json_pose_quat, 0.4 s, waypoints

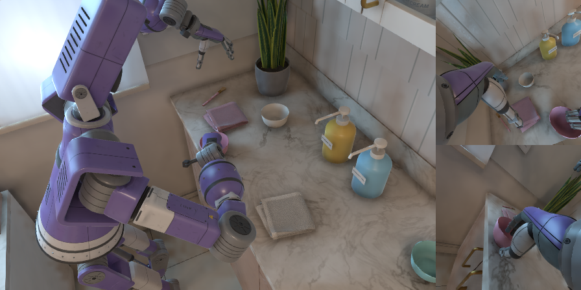R 374 103 54, 13 32 -94, 35 87 34, 42, tips 15 19 124, 21 75 125, 4 75 125, -12 76 122. L 470 229 336, 0 0 -100, -100 0 0, 96, tips 15 12 123, 21 -106 124, 4 -106 125, -13 -107 122. Camera 132 -775 983, 21 68 -70, 92 -38 -9
{"right": {"position": [0.374, 0.103, 0.054], "rotation": [0.034, 0.186, 0.967, 0.171], "gripper": 0.042, "thumb": [0.015, 0.019, 0.124], "index": [0.021, 0.075, 0.125], "middle": [0.004, 0.075, 0.125], "ring": [-0.012, 0.076, 0.122]}, "left": {"position": [0.470, 0.229, 0.336], "rotation": [0.000, 0.707, -0.707, 0.000], "gripper": 0.096, "thumb": [0.015, 0.012, 0.123], "index": [0.021, -0.106, 0.124], "middle": [0.004, -0.106, 0.125], "ring": [-0.013, -0.107, 0.122]}}

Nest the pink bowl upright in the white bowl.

{"right": {"position": [0.374, 0.105, 0.049], "gripper": 0.032, "thumb": [0.015, 0.022, 0.124], "index": [0.021, 0.071, 0.125], "middle": [0.004, 0.072, 0.125], "ring": [-0.012, 0.072, 0.122]}}
